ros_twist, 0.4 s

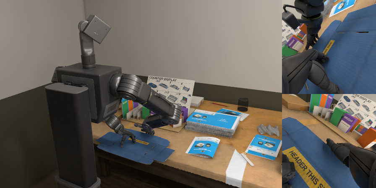R 498 -24 805, -7 25 -97, 97 23 -1, 0, tips 54 80 67, 19 68 89, 4 71 93, -11 66 89, -27 58 76. L 373 28 815, -2 1 -100, -91 42 3, 81, tips 13 11 103, 18 -89 104, 1 -88 104, -11 -91 102, -24 -88 86. Base. Camera -857 -834 1672, 81 49 -33, 51 -86 -3

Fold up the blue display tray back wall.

right_twist: {linear: {x: -0.056, y: -0.001, z: 0.065}, angular: {x: 0.00, y: 0.00, z: 0.00}}
right_gripper: {position: 0.000}
right_thumb: {thumb_x: 0.000, thumb_y: 0.000, thumb_z: 0.000}
right_index: {index_x: 0.000, index_y: 0.000, index_z: 0.000}
right_middle: {middle_x: 0.000, middle_y: 0.000, middle_z: 0.000}
right_ring: {ring_x: 0.000, ring_y: 0.000, ring_z: 0.000}
right_little: {little_x: 0.000, little_y: 0.000, little_z: 0.000}
left_twist: {linear: {x: 0.000, y: -0.001, z: 0.001}, angular: {x: 0.01, y: 0.01, z: -0.01}}
left_gripper: {position: 0.081}
left_thumb: {thumb_x: 0.000, thumb_y: 0.000, thumb_z: 0.000}
left_index: {index_x: 0.000, index_y: 0.000, index_z: 0.000}
left_middle: {middle_x: 0.006, middle_y: -0.004, middle_z: 0.000}
left_ring: {ring_x: 0.000, ring_y: 0.000, ring_z: 0.000}
left_little: {little_x: 0.000, little_y: 0.000, little_z: 0.000}
cmd_vel: {linear: {x: 0.000, y: 0.000}, angular: {z: 0.000}}
